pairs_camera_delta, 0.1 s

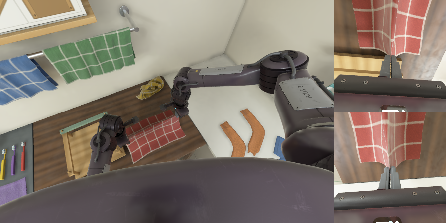R 58 20 766, -1 48 88, -46 -78 42, 2. L -212 146 697, -1 48 88, 46 78 -42, 2. Base. Head -8 60. Camera 1556, 0 -50 -87

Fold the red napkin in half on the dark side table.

R: position x=+0 y=-12 z=-21 rotation rx=+0.2 ry=+0.1 rz=+0.1 grip=+1 | L: position x=-1 y=-13 z=-21 rotation rx=+0.2 ry=-0.2 rz=+0.1 grip=+1 | base forward=+0 left=+0 turn_left=+0.0
